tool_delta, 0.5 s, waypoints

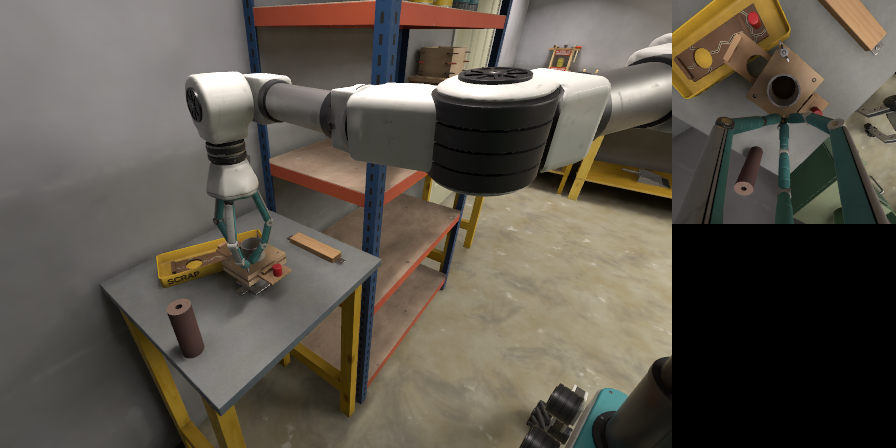R -172 379 495, 1 100 0, 86 -1 -50, 7, tips 0 -12 199, 9 5 200, -7 4 200. Base. Camera 476, 0 51 86, 100 0 0

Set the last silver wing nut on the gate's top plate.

R498501504501500501493t500507497i491492496m507497498 B500500500
